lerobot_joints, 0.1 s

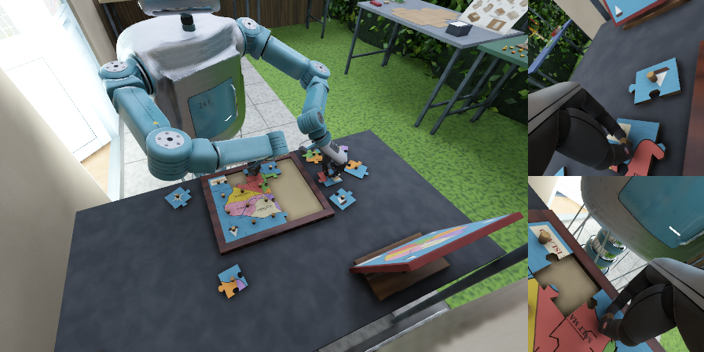R joints 92 17 -104 89 122 -78 -101, 367 -36 40, -2 2 -100, -97 26 2, 1, tips 16 34 124, 16 57 125, 6 44 69. L joints 73 28 -78 94 29 -88 87, 582 146 27, 0 0 -100, -92 -39 0, 1, tips 15 -33 125, 16 -56 126, 7 -43 74. Torso joints 257. Base. Camera 796 -450 677, -45 49 -75, 74 67 -1
{"right_j1.pos": 92.5, "right_j2.pos": 16.8, "right_j3.pos": -103.5, "right_j4.pos": 89.0, "right_j5.pos": 122.3, "right_j6.pos": -77.8, "right_j7.pos": -100.9, "right_grip.pos": 1, "right_thumb_x.pos": 16.0, "right_thumb_y.pos": 34.4, "right_thumb_z.pos": 124.4, "right_index_x.pos": 15.9, "right_index_y.pos": 57.2, "right_index_z.pos": 125.4, "right_middle_x.pos": 6.0, "right_middle_y.pos": 43.7, "right_middle_z.pos": 68.8, "left_j1.pos": 72.6, "left_j2.pos": 27.8, "left_j3.pos": -78.0, "left_j4.pos": 93.9, "left_j5.pos": 29.3, "left_j6.pos": -88.1, "left_j7.pos": 86.8, "left_grip.pos": 2, "left_thumb_x.pos": 14.8, "left_thumb_y.pos": -33.2, "left_thumb_z.pos": 124.8, "left_index_x.pos": 15.9, "left_index_y.pos": -56.3, "left_index_z.pos": 125.9, "left_middle_x.pos": 6.7, "left_middle_y.pos": -43.1, "left_middle_z.pos": 73.9, "t1.pos": 257.1, "forward.pos": 0.0, "left.pos": 0.0, "turn_left.pos": 0.0}

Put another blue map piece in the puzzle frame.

{"right_j1.pos": 92.5, "right_j2.pos": 16.8, "right_j3.pos": -103.5, "right_j4.pos": 89.0, "right_j5.pos": 122.3, "right_j6.pos": -77.8, "right_j7.pos": -100.8, "right_grip.pos": 0, "right_thumb_x.pos": 17.1, "right_thumb_y.pos": 39.6, "right_thumb_z.pos": 122.5, "right_index_x.pos": 16.1, "right_index_y.pos": 53.0, "right_index_z.pos": 124.0, "right_middle_x.pos": 5.9, "right_middle_y.pos": 43.4, "right_middle_z.pos": 69.2, "left_j1.pos": 72.5, "left_j2.pos": 27.8, "left_j3.pos": -78.0, "left_j4.pos": 93.8, "left_j5.pos": 29.2, "left_j6.pos": -88.0, "left_j7.pos": 86.9, "left_grip.pos": 0, "left_thumb_x.pos": 15.8, "left_thumb_y.pos": -37.4, "left_thumb_z.pos": 123.2, "left_index_x.pos": 17.0, "left_index_y.pos": -51.9, "left_index_z.pos": 123.9, "left_middle_x.pos": 6.7, "left_middle_y.pos": -43.1, "left_middle_z.pos": 70.3, "t1.pos": 257.1, "forward.pos": 0.2, "left.pos": 0.1, "turn_left.pos": 0.0}
